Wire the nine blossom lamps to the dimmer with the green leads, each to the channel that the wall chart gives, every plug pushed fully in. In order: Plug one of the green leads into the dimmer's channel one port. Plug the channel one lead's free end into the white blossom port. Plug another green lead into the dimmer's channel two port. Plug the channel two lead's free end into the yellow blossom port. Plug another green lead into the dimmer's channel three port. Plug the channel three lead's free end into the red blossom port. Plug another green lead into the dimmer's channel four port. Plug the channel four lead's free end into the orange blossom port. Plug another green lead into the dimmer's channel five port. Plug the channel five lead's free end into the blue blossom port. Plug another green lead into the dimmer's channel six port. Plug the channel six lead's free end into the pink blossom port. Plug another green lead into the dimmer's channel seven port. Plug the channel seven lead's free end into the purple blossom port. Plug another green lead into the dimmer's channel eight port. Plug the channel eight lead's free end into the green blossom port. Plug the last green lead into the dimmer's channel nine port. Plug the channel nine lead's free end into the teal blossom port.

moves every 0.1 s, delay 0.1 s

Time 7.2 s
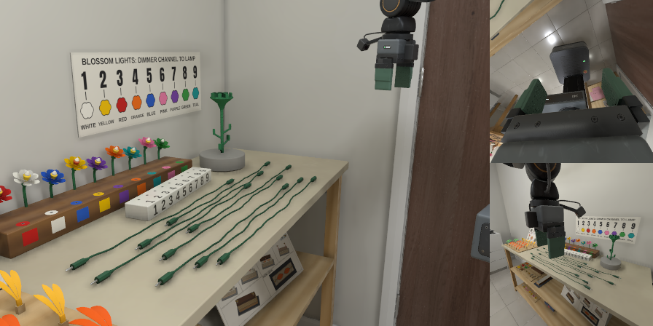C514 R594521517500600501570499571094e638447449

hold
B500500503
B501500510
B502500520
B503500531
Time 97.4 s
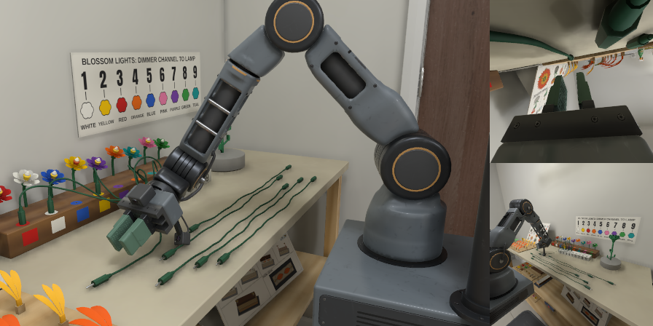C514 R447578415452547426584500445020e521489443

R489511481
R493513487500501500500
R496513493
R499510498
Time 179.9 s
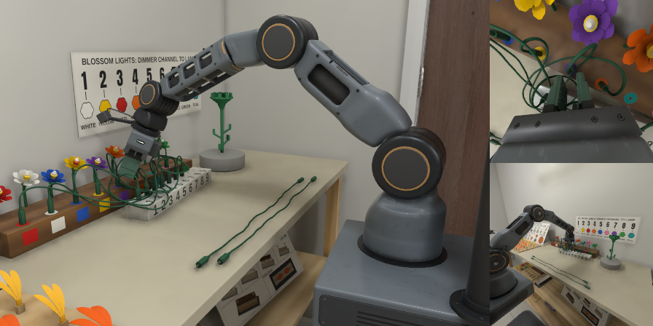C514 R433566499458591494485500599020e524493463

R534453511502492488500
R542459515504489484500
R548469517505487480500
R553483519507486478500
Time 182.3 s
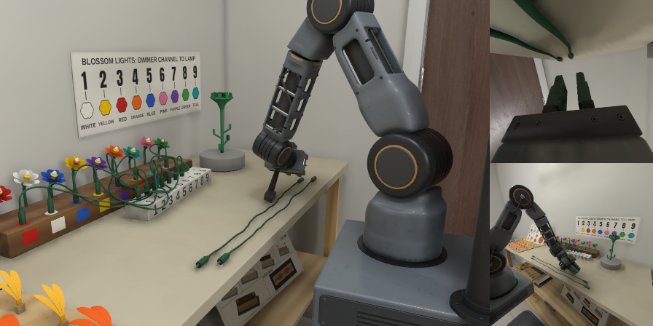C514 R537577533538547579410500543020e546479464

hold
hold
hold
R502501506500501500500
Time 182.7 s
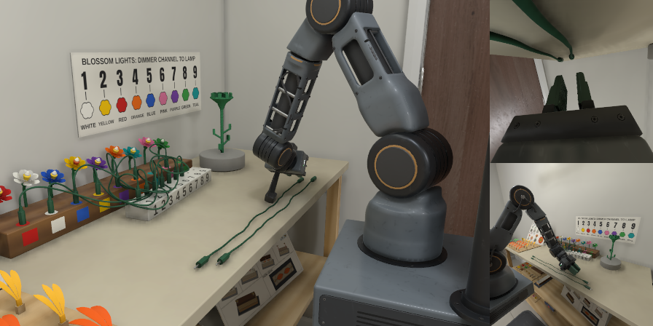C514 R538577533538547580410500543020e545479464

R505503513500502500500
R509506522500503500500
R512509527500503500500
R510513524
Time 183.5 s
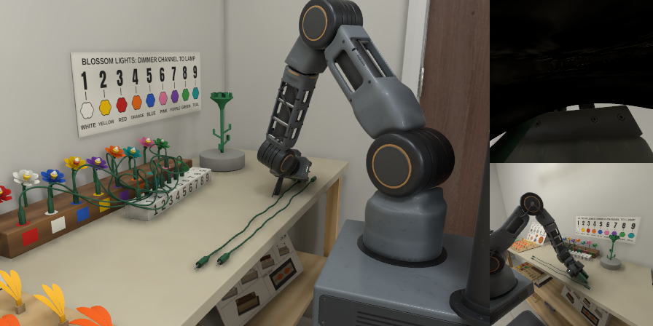C514 R543585545542547577412501548020e544487476

R500501500
hold
R500501500500500500480
hold
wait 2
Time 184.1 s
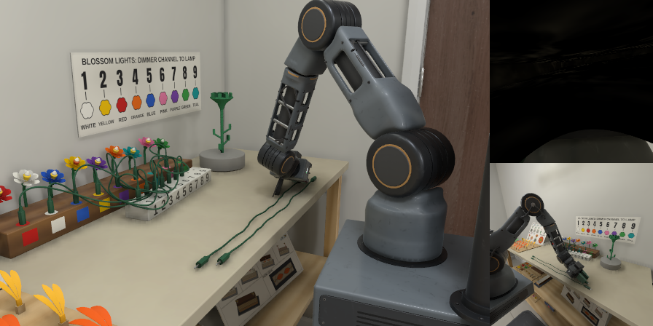C514 R543585545542546578412500548011e544487476

hold
hold
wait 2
R500495500499501500500
R497488500497503501500
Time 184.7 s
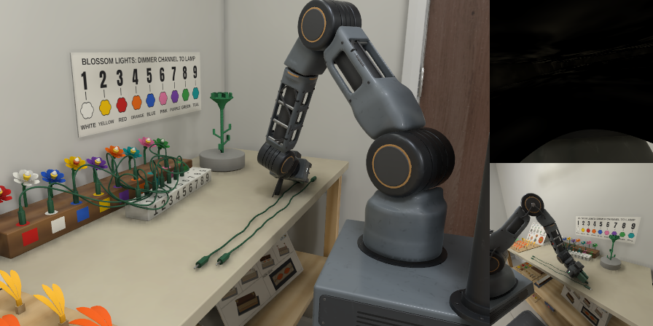C514 R543585545543547577412500548010e544486476

R488482499493507504500
R477481498489513508500
R467484498485519512500
R460487497481522516500
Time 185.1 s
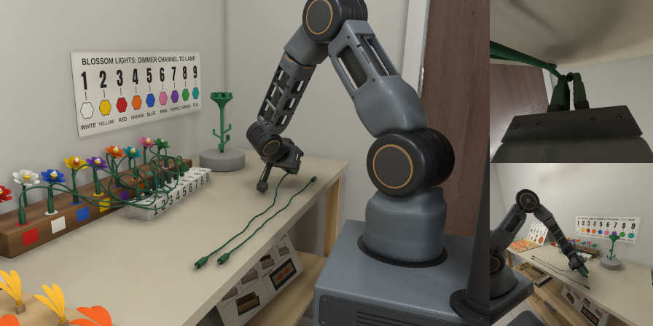C514 R534577545549562561423499563010e544483471

R457490496481523519500
R456491496482524521500
R457492496484524522500
R458492496486524524500
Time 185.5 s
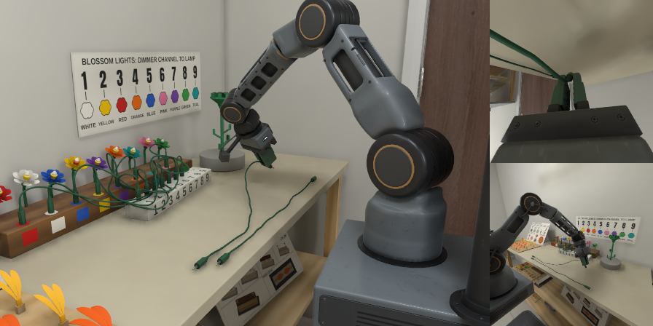C514 R516573543541588525449500586010e541487474

R460492495489524525500
R461492494491525525500
R463493494493525525500
R464494493495525526500
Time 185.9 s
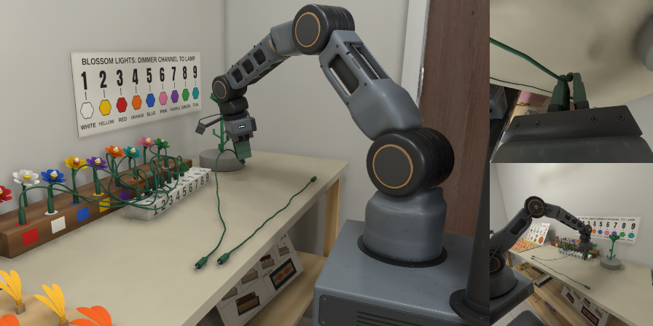C514 R498569541510599503482499598010e541489477

R464495492498525527500
R464496490500525527500
R463498491503525526500
R462501493505523524500
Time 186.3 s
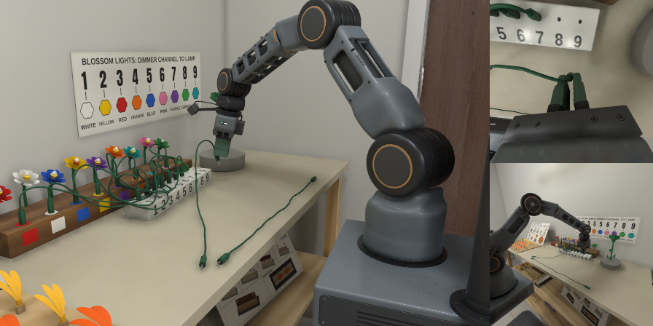C514 R482567537472596506518499598010e543485474

R462506497504517518500
R466511502503511511500
R476511505501506505500
R486508504
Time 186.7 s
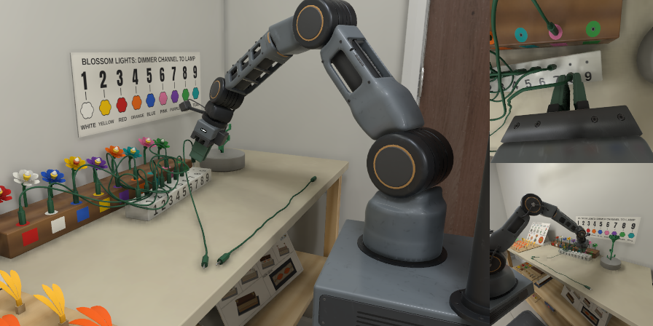C514 R468570537457589516536500593010e539487473

R494504502
R498503501
hold
R500501500
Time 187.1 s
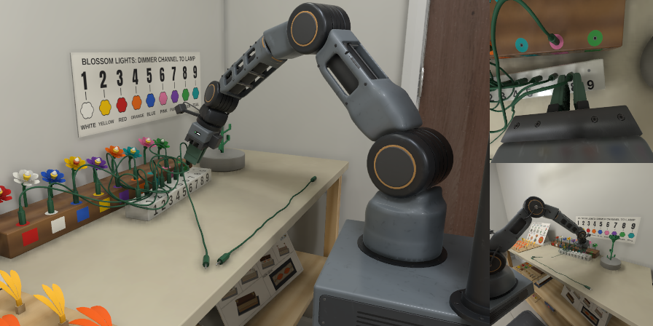C514 R466571538457589517536500593010e538489474

hold
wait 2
R500501500
R501503500501500501500
R501505500
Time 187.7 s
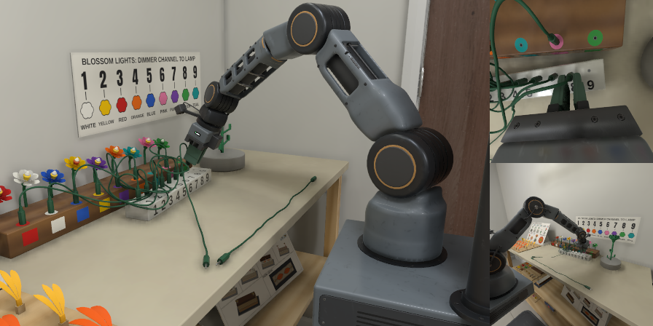C514 R466572538457589517536500593010e538489474

R500506500
R500506499
R500506499
R500506500
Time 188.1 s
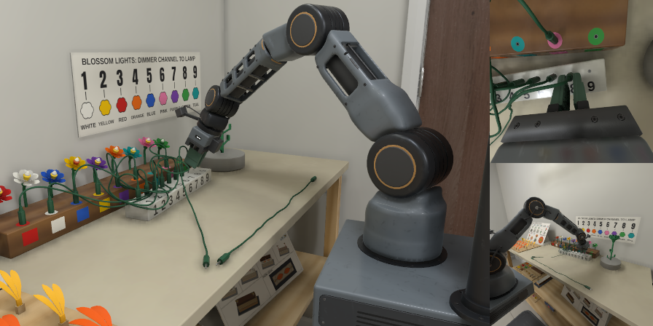C514 R466574538456588518536500593010e537489475

R501508500
R501507500
R501507500
R501508500
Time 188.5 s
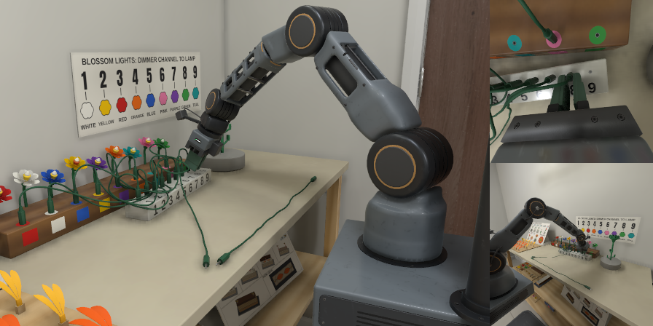C514 R466576538455588518536500593010e537490475

R501510500
R501509500
hold
hold
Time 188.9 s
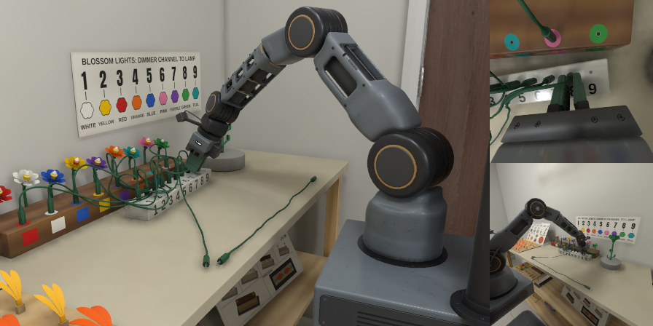C514 R466577538455587518536499593010e537490476

R500504500
R500501500499500499514
R500500500499500499510
hold
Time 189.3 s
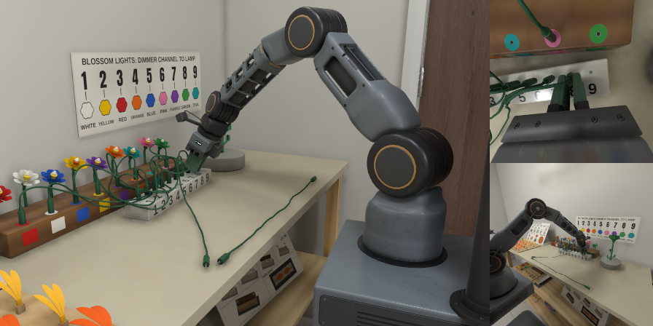C514 R466577538455588517536500593011e537491476

hold
hold
hold
hold
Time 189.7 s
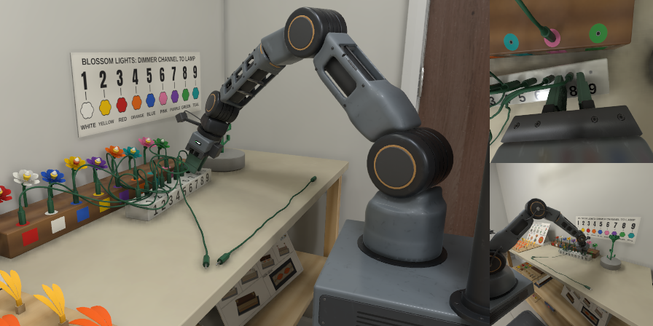C514 R466577538456588517536500593020e537491476

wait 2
R503494499
R505486496500501499500
R508472492499502498500
R510461486498503495500
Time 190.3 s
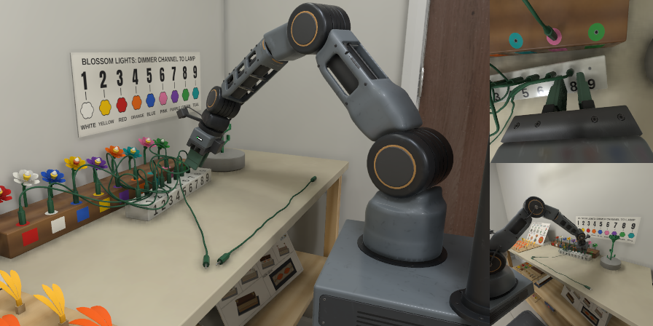C514 R468571536457589517537500593020e539487473

R510452476496506491500
R509449466493509487500
R508457456491512482500
R508471448488514479500
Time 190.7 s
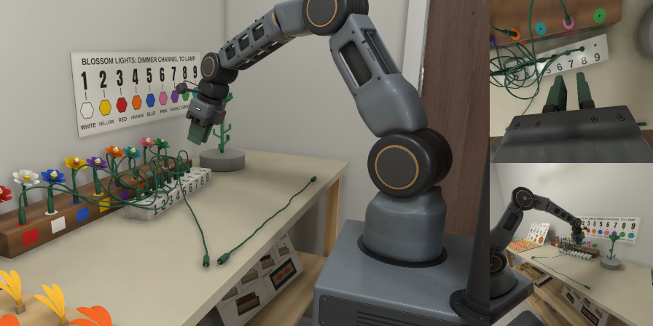C514 R473551522476596513549500587020e544479462

R506486443486515479500
R507498442485516479500
R506508442483516479500
R506514442482516481500
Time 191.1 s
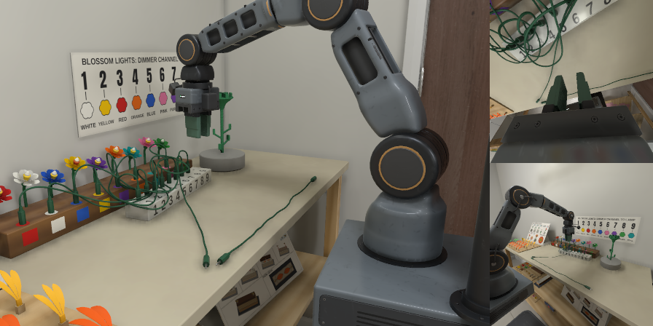C514 R475549498506600494568500574020e540479457

R505518443481516483500
R506521444481515484500
R505523446480515485500
R505524446479515486500
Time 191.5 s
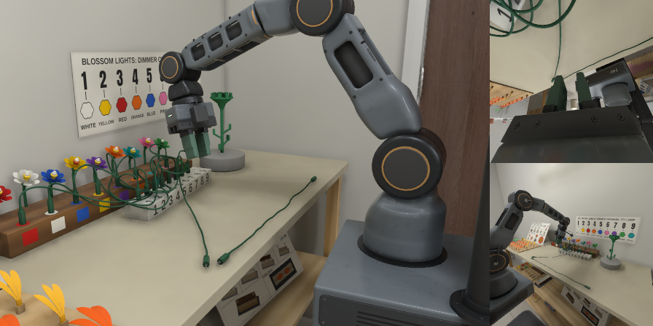C514 R478558475524590465583500556020e535482456

R505525447478515487500
R504525447477516489500
R504524449477516491500
R505523451477515491500
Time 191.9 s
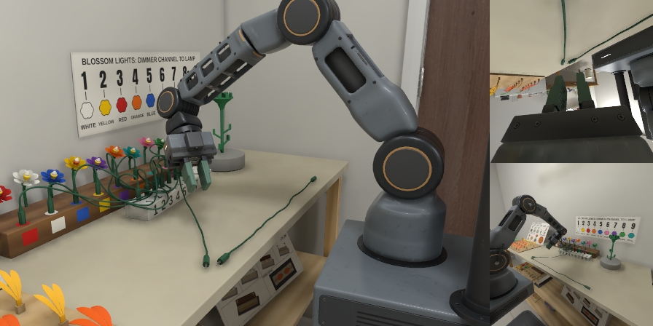C514 R480568453526570433593500536020e529486456

R504521458479514493500
R503518467483512495500
R502514480489508498500
R501512490494504499500
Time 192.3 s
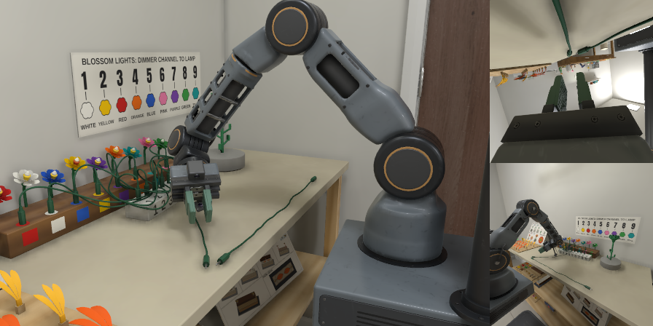C514 R481575439518549415598500521020e524490457

R500508496
R500504498499501500500
hold
hold
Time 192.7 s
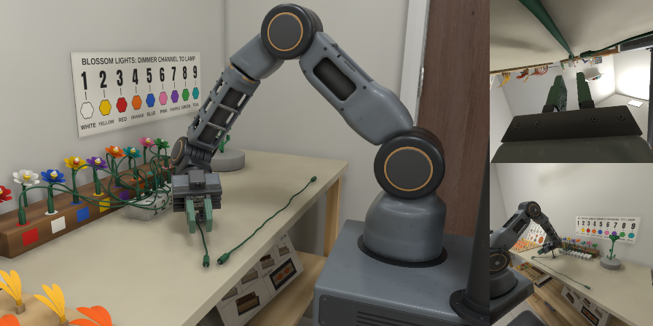C514 R481578437517547413598500519020e523491457

hold
R502500494
R504502486500501500500
R506505477500502500500
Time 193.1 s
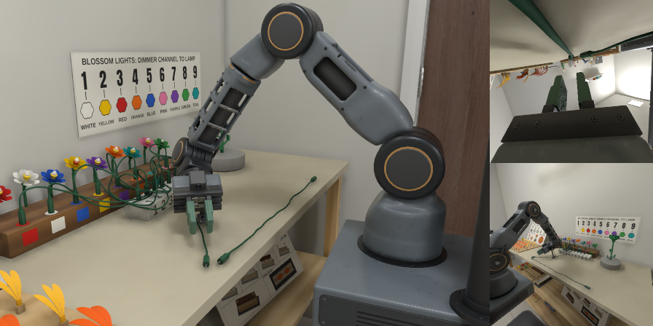C514 R482578435516547413598500518020e523490456

R507509472
R506513476500501500500
R504516484
R502514493
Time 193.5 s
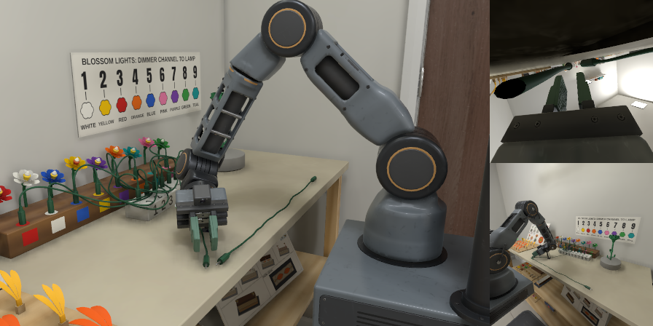C514 R484582425515547413599500517020e523490453

R501510497
hold
hold
R500502500500500500480
hold
